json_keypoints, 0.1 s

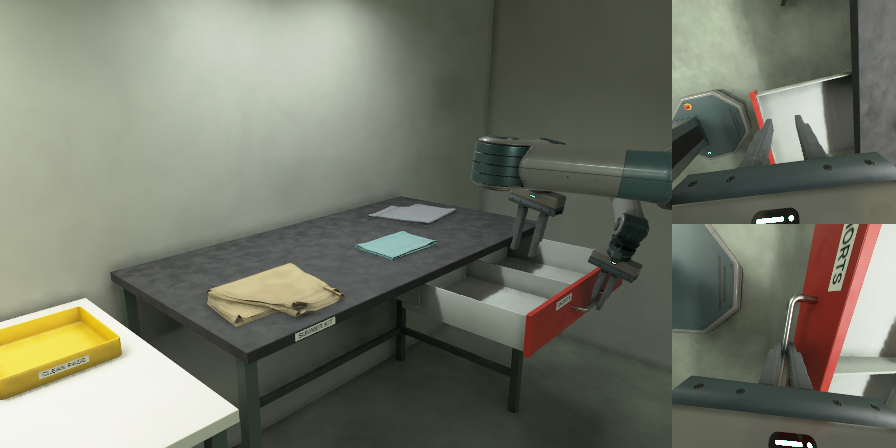R 403 -117 758, 26 -1 -97, 97 1 26, 12. L 503 176 982, 17 -1 -98, 98 -6 17, 41. Base. Camera -118 1470 1432, 69 -67 -27, -70 -72 -2
{"right": {"points": [371.2, -116.3, 874.2, 387.3, -117.0, 754.3, 418.0, -116.8, 762.6]}, "left": {"points": [481.9, 177.3, 1099.7, 532.8, 174.0, 986.9, 472.8, 177.5, 976.2]}, "base": [0.0, 0.0, 0.000]}

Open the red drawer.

{"right": {"points": [371.0, -116.2, 874.8, 392.1, -116.6, 756.2, 411.4, -116.5, 761.3]}, "left": {"points": [482.0, 177.3, 1099.5, 532.9, 174.0, 986.7, 473.0, 177.5, 976.1]}}
